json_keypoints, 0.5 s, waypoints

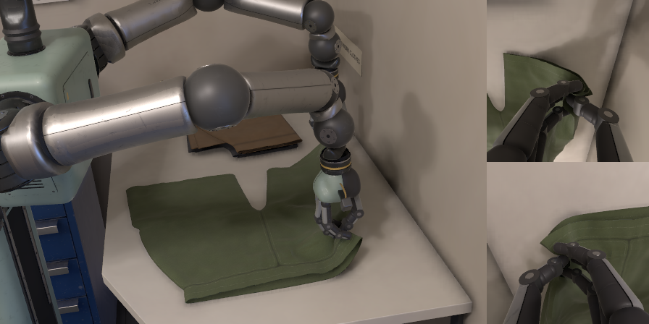R 621 -49 73, 4 1 -100, -99 -16 -4, 0, tips 0 -7 144, 23 -11 139, 0 10 146, -23 -6 143. L 642 321 112, 3 1 -100, 99 15 3, 0, tips 0 6 141, 23 11 139, 0 -10 148, -23 4 143. Base. Camera 490 -1110 815, -4 88 -47, 100 1 -8
{"right": {"points": [616.1, -50.5, 193.3, 630.6, -47.2, 73.8, 610.8, -50.4, 73.0], "thumb": [0.0, -7.0, 144.3], "index": [23.0, -11.1, 138.7], "middle": [0.0, 10.4, 146.4], "ring": [-23.0, -6.3, 143.1]}, "left": {"points": [638.3, 319.9, 231.5, 651.6, 322.2, 111.8, 631.8, 319.2, 111.2], "thumb": [0.0, 5.9, 141.3], "index": [23.0, 11.4, 139.2], "middle": [0.0, -10.3, 148.2], "ring": [-23.0, 4.0, 143.2]}, "base": [0.0, 0.0, 0.000]}

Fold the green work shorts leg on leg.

{"right": {"points": [587.1, -55.3, 226.1, 609.4, -51.5, 107.8, 589.8, -54.6, 105.7], "thumb": [0.0, 22.8, 123.7], "index": [23.0, -11.9, 138.0], "middle": [0.0, -11.0, 137.5], "ring": [-23.0, -15.7, 137.4]}, "left": {"points": [596.1, 315.6, 285.3, 617.1, 318.9, 166.8, 597.4, 315.8, 164.9], "thumb": [0.0, -16.9, 126.6], "index": [23.0, 12.6, 138.5], "middle": [0.0, 14.2, 136.8], "ring": [-23.0, 13.6, 137.4]}, "base": [0.0, -0.1, 0.000]}
